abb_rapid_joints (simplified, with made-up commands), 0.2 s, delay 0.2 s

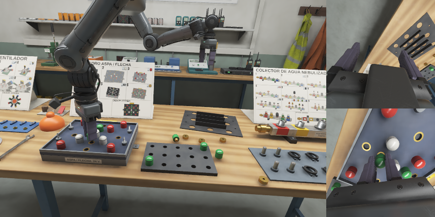R joints -23 74 -106 108 44 -29 46, -169 -395 71, 0 0 -100, -42 91 0, 24. L joints 24 -11 -39 89 16 -115 25, 461 -50 271, 0 0 -100, 0 -100 0, 94. Torso joints 689. Base. Camera -104 -979 399, 30 88 -38, 95 -30 4
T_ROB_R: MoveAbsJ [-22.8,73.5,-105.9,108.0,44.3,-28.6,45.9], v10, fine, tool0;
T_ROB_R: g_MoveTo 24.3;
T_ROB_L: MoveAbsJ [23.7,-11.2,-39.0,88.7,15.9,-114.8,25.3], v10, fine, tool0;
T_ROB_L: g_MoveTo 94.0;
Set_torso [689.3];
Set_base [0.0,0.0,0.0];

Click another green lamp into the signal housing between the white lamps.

T_ROB_R: MoveAbsJ [-22.5,71.3,-105.0,105.0,42.9,-29.0,47.3], v60, fine, tool0;
T_ROB_R: g_MoveTo 1.3;
Set_base [-0.2,0.1,0.0];
